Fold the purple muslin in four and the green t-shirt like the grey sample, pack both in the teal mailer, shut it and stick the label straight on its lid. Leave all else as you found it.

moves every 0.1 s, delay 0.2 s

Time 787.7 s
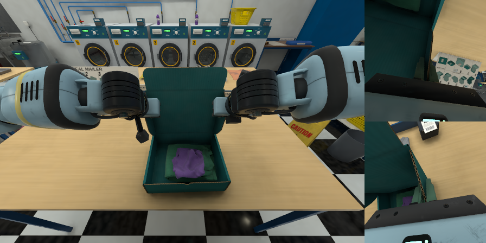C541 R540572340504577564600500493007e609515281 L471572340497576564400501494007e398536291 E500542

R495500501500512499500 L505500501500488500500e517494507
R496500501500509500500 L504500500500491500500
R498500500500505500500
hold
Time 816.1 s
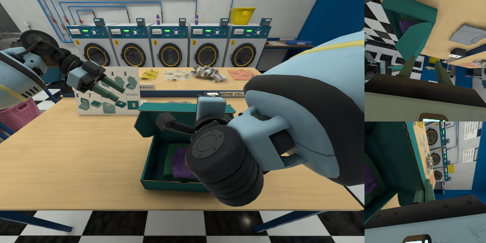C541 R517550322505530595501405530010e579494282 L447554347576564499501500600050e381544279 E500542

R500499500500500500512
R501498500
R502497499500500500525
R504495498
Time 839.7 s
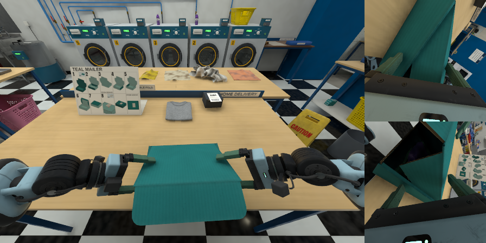C541 R538601299421558521453421539110e643555244 L473601297578557525545421542110e362564247 E500542

R498500511 L501500513500501500500
R499500513500501501500 L502499515
R499500513500502501500 L502500516
R499500514 L502499518500501500500
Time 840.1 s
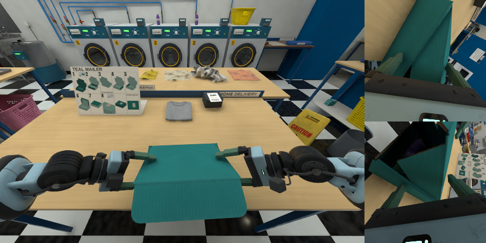C541 R538601302421557522454421540110e642556246 L473601301578558524546421540110e364565250 E500542

R499500514500502501500 L502499518
R499500515 L501501519500501499500
R499500515 L501501516
R498499513500501500500 L501500516500501499500
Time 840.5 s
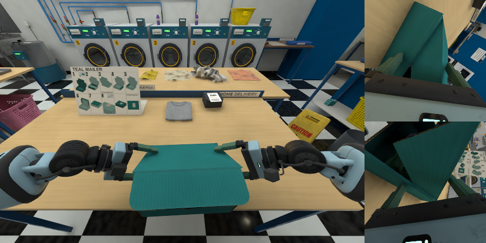C541 R539601307421557523455421541110e641556248 L473601307578558523547421540110e366566253 E500542

R498499509500502500500 L502499513
R499499507 L502499510
R499499505 L502499506
R499499504 L501499504
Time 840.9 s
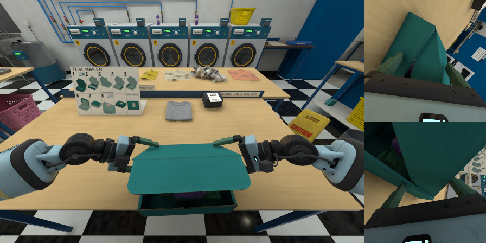C541 R539601313422558525455421542110e640557251 L473602314579558521548421539110e368568257 E500542

hold
hold
hold
R498501500 L502499501
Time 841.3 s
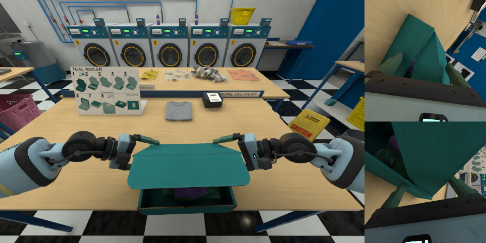C541 R539601314422558525455421542110e639557252 L473601316579558522547421539110e369568258 E500542

hold
hold
R497500500 L503500501
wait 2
R497499501 L502499502
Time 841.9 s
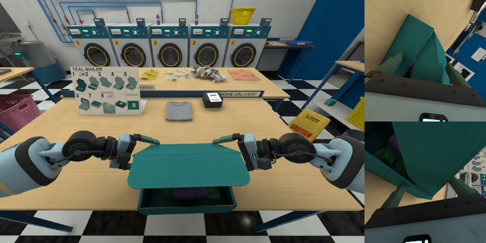C541 R539601314422558525455421542110e639557252 L473601316578558522548421539110e369568258 E500542

R497499503 L502499504
R498500507 L503499508
R498500510 L503500511
R497500512 L503500514
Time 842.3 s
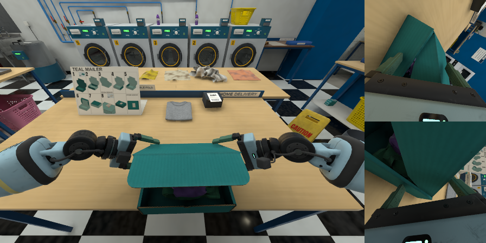C541 R538601315422558525454421542110e639558253 L473601317578558522548421539110e369568259 E500542

R497499513 L502499516
R497499514 L503499516
R497499514 L503499516
R497499514 L502499517
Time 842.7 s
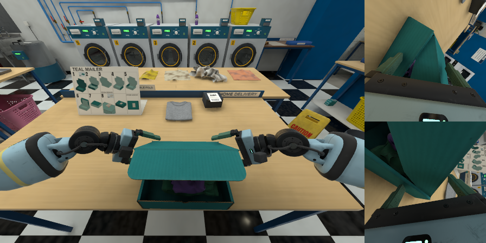C541 R538601319422558525454422542110e637558255 L473601322578558521548421539110e371569261 E500542

R497499514 L503499517
R497500513 L503499515
R497500511 L503499512
R497499508 L503499509
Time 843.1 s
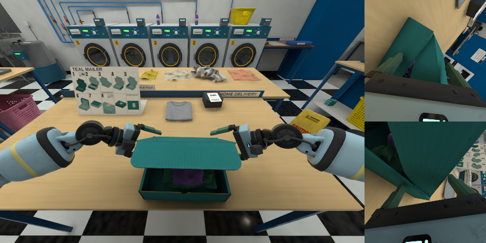C541 R538601325423558525454422542110e635560259 L473601329578558521548421539110e374570265 E500542

R497499505 L503500506
hold
R497500501
hold
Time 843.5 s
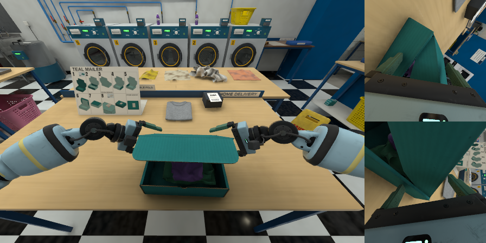C541 R538601329423558525454422542110e634560261 L473601333578558522548421539110e376571267 E500542

hold
R500499500 L500499501
R502499500 L498499503
R505499500 L496500504
R507500500 L494500503
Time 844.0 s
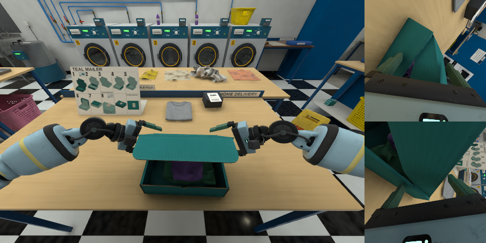C541 R539601329422558525455421542110e634560261 L473601334579558522548421539110e376571267 E500542

R508499499 L493499504
R508498499 L494499505
R508498499 L496499505
R509498498 L497499506500501500500
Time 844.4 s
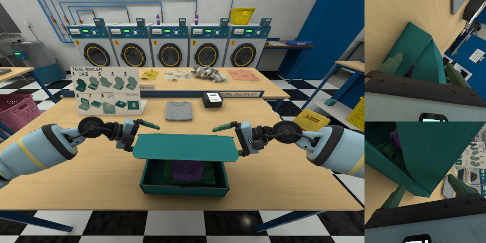C541 R541601329422557525455421542110e635560259 L470601335579557522547421539110e376571266 E500542

R509497497499501501500 L498498508500502501500
R509497497498501501497 L499498510500503503500
R509496496496502501500 L500497512499504504500
R511494494494503501496 L500497515499505504500
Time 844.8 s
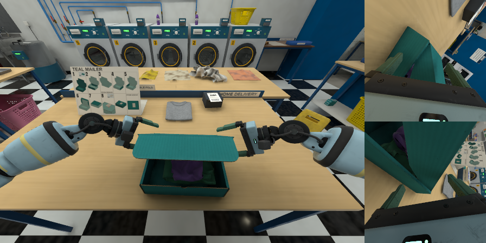C541 R546599327422557525457421543108e637559255 L469600339578559520549422538110e377571269 E500542

R512491492492503502500 L500496519500505504500
R512489491492503502497 L500495522500505504500
R513487489492503502500 L499495523499506505500
R513486487491503502497 L499494523499506505500
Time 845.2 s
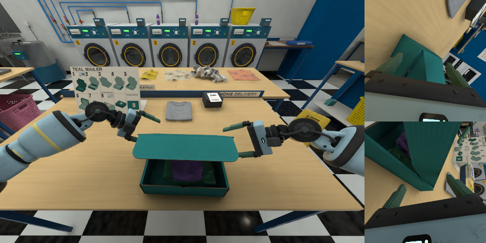C541 R550596325421557523460424552101e639558252 L469599345576563514556425535110e382570274 E500542

R511484486491503503500 L500495521499506505500
R509483486491504503496 L500497518499507505500
R506482486490504503500 L502500512499508506500
R503480486489504503497 L505503506499509508500
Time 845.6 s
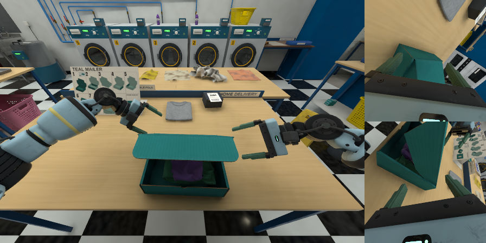C541 R555590319420557520466430563094e642554246 L469597355573568506564429531110e391567283 E500542

R501479485486505503500 L512508503499511509500
R499478484484506504496 L520512502499512509500
R498476484484507505500 L527515500499512509500
R497474483484507505497 L530515499499512510500
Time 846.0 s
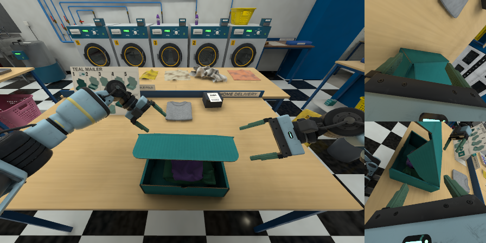C541 R556581313419557516475442578087e644551242 L473599358565576494575438521110e402564291 E500542

R496475485484506504500 L532514499499510508500
R495476486484506504497 L534513498500508507500
R495478489484506504500 L537513497500507506500
R495483492486506504500 L538511497500506505500
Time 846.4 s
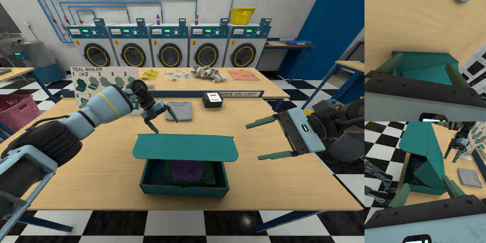C541 R554570306417554511487462591081e645548239 L486605357553583483585448509110e420561298 E500542

R495486496488505504500 L537511495499506504500
R495489498490504503500e499495504 L534511495499505504500
R494491499492503502500 L527510496500505504500
R494492500493503502497 L521508495500504504500
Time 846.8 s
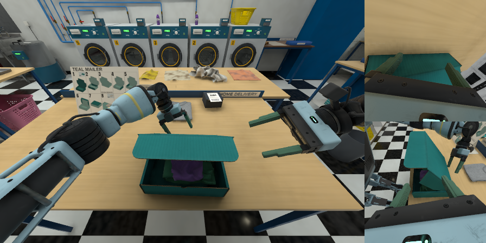C541 R552563303414551507497481598081e645547238 L502610355545587477589454501110e438560300 E500542

R493494500494502502497 L515505496
R493494500495502502500 L512505496500501501500
R493495500496502501500 L509505496
R494496500496502501500 L508504496
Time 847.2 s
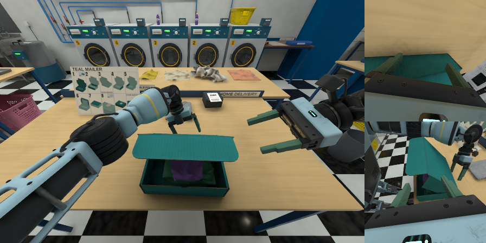C541 R549560303413549506501491600078e645545241 L510613353540588475591458497110e452559299 E500542

R494497500496502501500 L507503496
R494497500496501501500 L506503495
R494498500497501501500 L504503495
R495498501497501501500 L502503496
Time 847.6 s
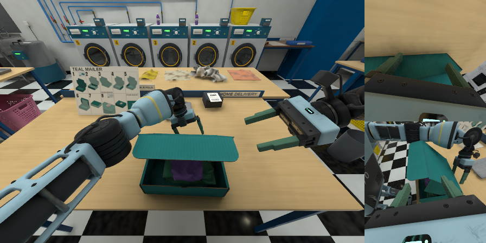C541 R546558303413548505504498600078e644545243 L514615351539588475591459496110e454560299 E500542

R495499500497501501500 L502502496
R495500500497501501500 L501502496
R497500500
hold
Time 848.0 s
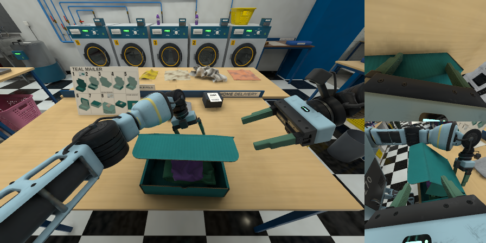C541 R544557303412547504506501600078e643545244 L515616350539588475591459496110e452561299 E500542

hold
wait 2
R494500500499500500500
R487500500498499500500
R478502501498499500500
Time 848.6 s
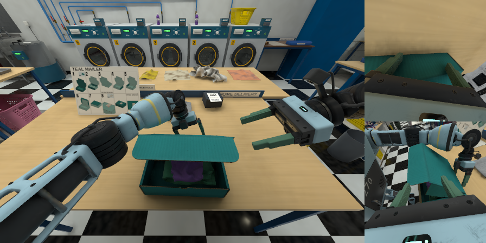C541 R544557303412547504506503600078e643545246 L515616349539588475591459496110e451562299 E500542

R473504501
R471506500
R473507500
R480507500
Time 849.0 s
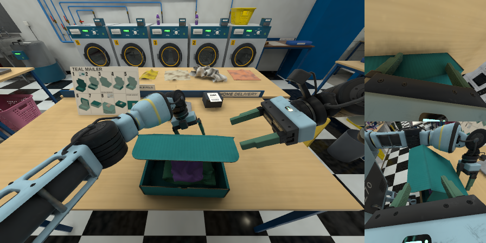C541 R536558303412547502505505600078e640546252 L515616349539588475591459496110e451562299 E500542

R487506500e495498509
R494504500
R498501500
hold
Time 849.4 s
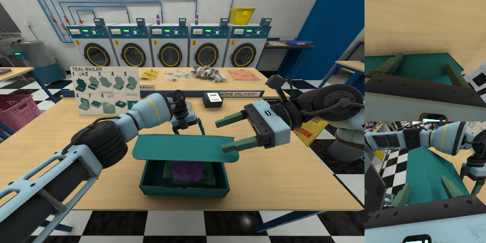C541 R526561303412547502505505600078e637546259 L515616349539588475591459496110e451562299 E500542

hold
hold
R500502499
R500504498501499500500
R500505497502499500500
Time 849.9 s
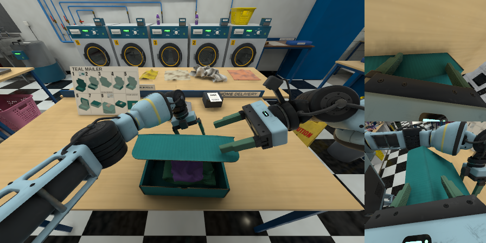C541 R526561303412547503505505600078e637546259 L515616349539588475591458496110e451562299 E500542

R499505497
R499505497502500500500
R500505498
R501505498502500500500
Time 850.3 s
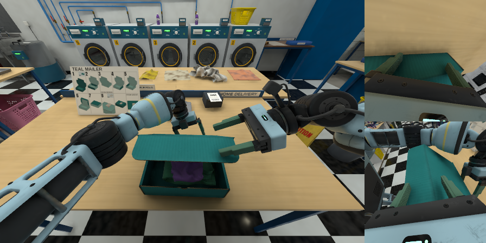C541 R526563302412547503504503600078e637547258 L515616349539588475591458496110e451562299 E500542

R500505497502500500500
R500505497502500500500
R500506497502500500500
R500506498502500500500
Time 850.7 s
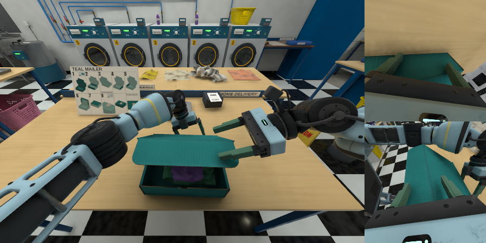C541 R526565301412547504504500600078e638547257 L515616349539588475591458496110e451562299 E500542

R500505498502500500500
R500505498502500500500
R500506498502500500500
R500506498502500500500
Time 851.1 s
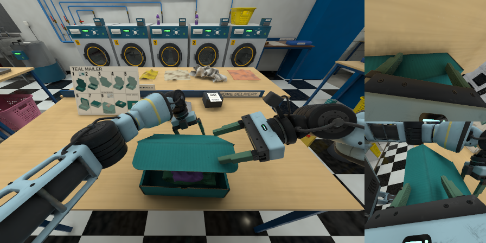C541 R526568300412546505504497600078e638548256 L515616349539588475591458496110e451562299 E500542

R500505498502500500500
R500505498503500499500
R500505498
R500505498502500500500
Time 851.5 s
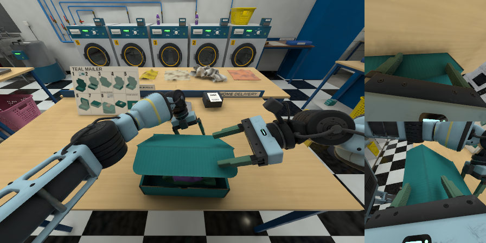C541 R526570299412546507504494600078e639549255 L515616349539588475591458496110e451562299 E500542

R500506499502500500500
R500506499502500500500
R500506498502500500500
R500506498502500500500
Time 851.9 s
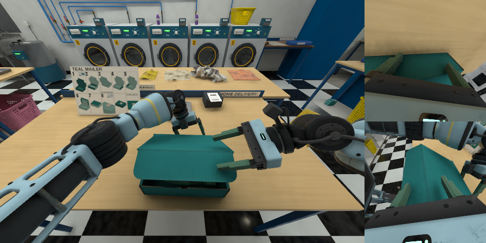C541 R526572298412547508504490599078e639549254 L515616349539588475591459496110e451562299 E500542

R500506499503500500500
R500506500
R500506499502500500500
R500506499502500499500
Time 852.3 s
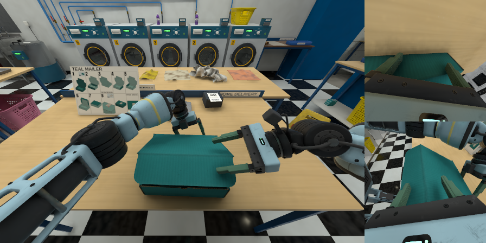C541 R526575298412546510504487599078e640550253 L515616349539588475591458496110e451562299 E500542

R500506500502500499500
R500505500503500500500
R500506500503500500500
R500506500502500500500
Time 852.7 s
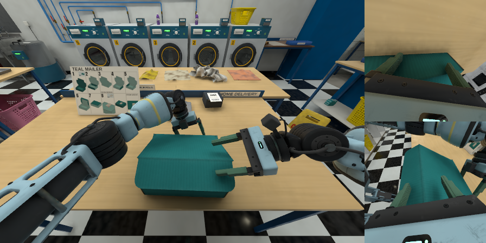C541 R526577297412546511504484599078e640551253 L515616349539588475591458496110e451562299 E500542

R500506500502500500500
R500506500502500500500
R500506500502500500500
R500506501503500500500
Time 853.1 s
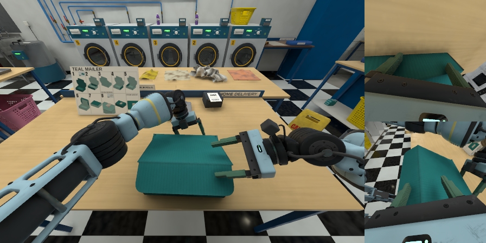C541 R526580297412546512504481598078e640552252 L515616349539588475591459496110e451562299 E500542

R500506501
R500506501502500499500
R500506501503500499500
R500506501503500500500
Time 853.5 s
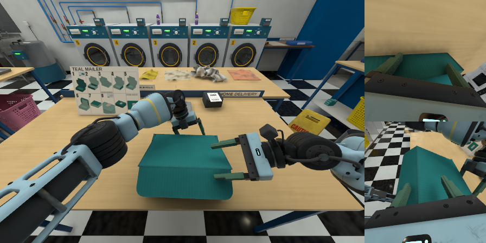C541 R526582297412545513504478598078e640553252 L515616349539588475591459496110e451562299 E500542

R501506501502501500500
R501506502502501500500
R500506502503500500500
R500506502503500500500
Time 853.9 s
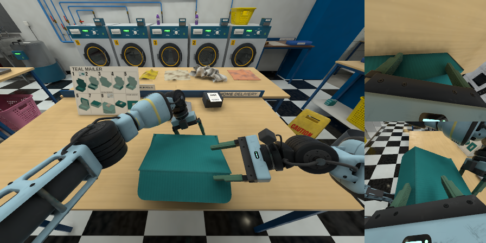C541 R526584298412545516504475597078e640554251 L515616349539588475591459496110e451562299 E500542

R500506502503500500500
R500506503503500499500
R500506503
R500503502501500500500
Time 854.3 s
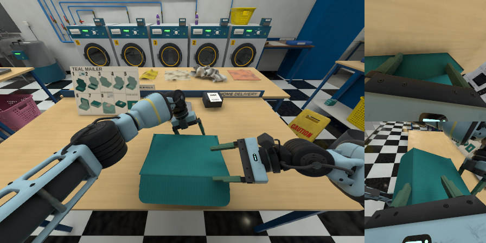C541 R526587298412545517504470595078e640555251 L515616349539588475591459496110e451562299 E500542

hold
hold
hold
R501498499500501500506
R502495496500500501516
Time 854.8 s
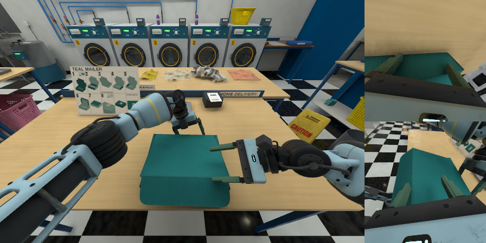C541 R526588298412545517503470595078e640556251 L515616349539588475591459496110e451562299 E500542

R502492493499499502500
R502491491498499502511e503494494
R502492489498500502500
R502493488497500503500
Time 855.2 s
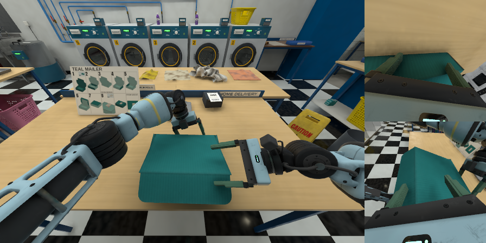C541 R526585296411543516504472596101e641555250 L515616349539588475591459496110e451562299 E500542

R502494488497499503500
R502494489497499503504
R501496490497499503500
R501498493498499503500
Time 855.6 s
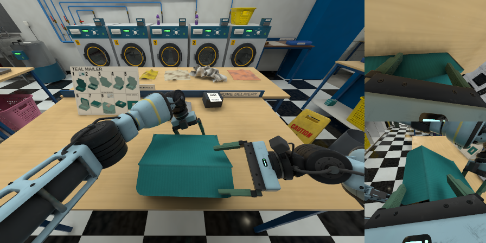C541 R527582291409540514504475597109e642553246 L515616349539588475591458496110e451562299 E500542

R501499494498499502500
R501500495
hold
hold
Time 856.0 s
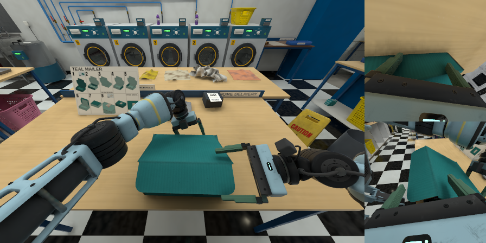C541 R528582288408537511504479598109e643553243 L515616349539588475591458496110e451562299 E500542

hold
R500501500499500501500
R498503501
R497504501
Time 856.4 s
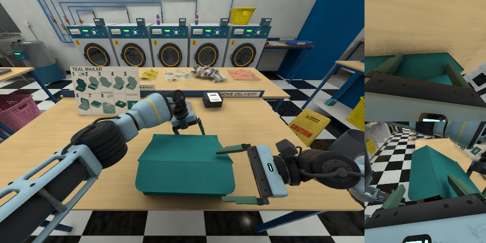C541 R528582288408537511504480598109e644554242 L515616349539588475591459496110e451562299 E500542

R497505501
R498505501499500500500
R499503503498500500500
R500502503
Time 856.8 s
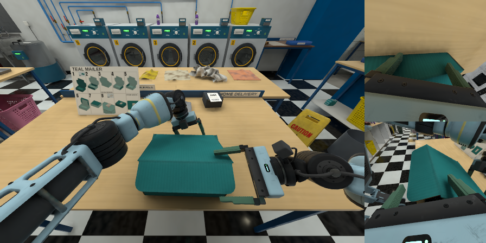C541 R527584288408537511504480598109e643554244 L515616349539588475591459496110e451562299 E500542

R500502503502500500500
R500503502505500500500
R500504503506500500500
R500505503506500500500
